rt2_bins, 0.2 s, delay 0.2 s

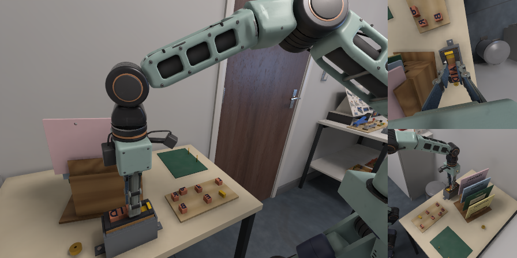R 652 81 114, 6 -7 -100, -63 77 -9, 22. Base. Camera 480 392 433, 12 -93 -35, -99 -15 7

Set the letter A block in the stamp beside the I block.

0 129 128 127 131 130 128 255 128 128 128
